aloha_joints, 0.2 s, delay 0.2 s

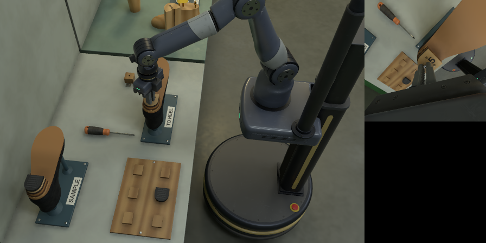R joints -22 34 75 0 71 -131, 511 185 1037, 0 0 -100, -45 -89 0, 8. Torso joints 526. Base. Camera 291 1036 2067, 7 -60 -80, -99 -13 0
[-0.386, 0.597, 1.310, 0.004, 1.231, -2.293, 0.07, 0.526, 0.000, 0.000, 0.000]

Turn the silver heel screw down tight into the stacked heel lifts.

[-0.384, 0.602, 1.324, 0.008, 1.207, -1.389, 0.00, 0.526, 0.000, 0.000, 0.000]
